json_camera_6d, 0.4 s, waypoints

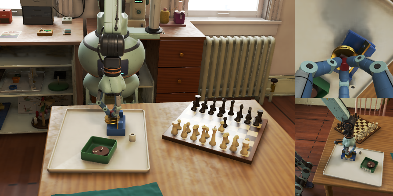R -128 51 1322, -5 90 44, 100 3 6, 10, tips 0 -12 145, 12 7 145, -12 7 145. Base. Camera 702, 4 -90 -43
{"arm": {"position": [-0.128, 0.051, 1.322], "rotation": [-0.038, -0.438, 0.898, 0.998, 0.028, 0.056], "gripper": 0.010, "thumb": [0.000, -0.012, 0.145], "index": [0.012, 0.007, 0.145], "middle": [-0.012, 0.007, 0.145]}, "base": [0.000, 0.000, 0.000]}

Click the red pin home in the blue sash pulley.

{"arm": {"position": [-0.128, 0.050, 1.322], "rotation": [-0.038, -0.437, 0.899, 0.998, 0.028, 0.056], "gripper": 0.017, "thumb": [0.000, -0.017, 0.145], "index": [0.016, 0.009, 0.145], "middle": [-0.015, 0.009, 0.145]}, "base": [0.000, 0.000, 0.000]}
